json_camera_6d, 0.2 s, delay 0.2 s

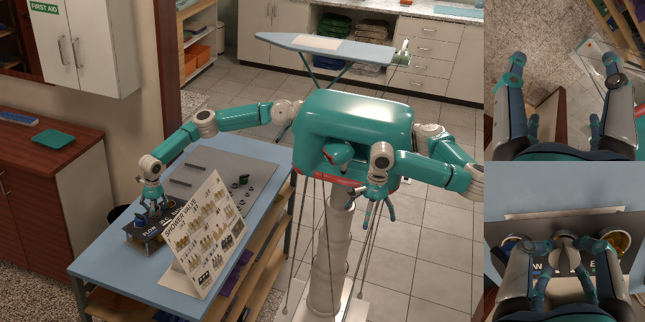R -355 195 1920, -2 84 55, 100 -2 7, 37, tips 0 -24 123, 24 0 123, 0 26 123, -26 0 122. L 407 164 1503, -2 83 55, -92 -23 31, 126, tips 0 73 123, 73 0 123, 0 -73 123, -73 0 123. Base. Camera 1348, 2 -83 -55
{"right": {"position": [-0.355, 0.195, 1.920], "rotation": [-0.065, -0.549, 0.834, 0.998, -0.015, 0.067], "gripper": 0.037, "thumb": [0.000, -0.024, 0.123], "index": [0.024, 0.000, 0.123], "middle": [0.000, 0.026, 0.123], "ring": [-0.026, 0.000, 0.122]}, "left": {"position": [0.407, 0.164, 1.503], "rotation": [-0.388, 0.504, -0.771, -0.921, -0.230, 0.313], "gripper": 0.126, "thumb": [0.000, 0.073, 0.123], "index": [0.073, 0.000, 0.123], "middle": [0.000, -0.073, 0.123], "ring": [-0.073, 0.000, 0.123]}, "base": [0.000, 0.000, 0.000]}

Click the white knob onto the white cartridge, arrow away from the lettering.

{"right": {"position": [-0.355, 0.192, 1.919], "rotation": [-0.065, -0.549, 0.834, 0.998, -0.014, 0.068], "gripper": 0.051, "thumb": [0.000, -0.032, 0.123], "index": [0.033, 0.000, 0.123], "middle": [0.000, 0.034, 0.123], "ring": [-0.034, 0.000, 0.123]}, "left": {"position": [0.408, 0.164, 1.504], "rotation": [-0.388, 0.504, -0.772, -0.921, -0.230, 0.313], "gripper": 0.126, "thumb": [0.000, 0.073, 0.123], "index": [0.073, 0.000, 0.123], "middle": [0.000, -0.073, 0.123], "ring": [-0.073, 0.000, 0.123]}, "base": [0.000, 0.000, 0.000]}
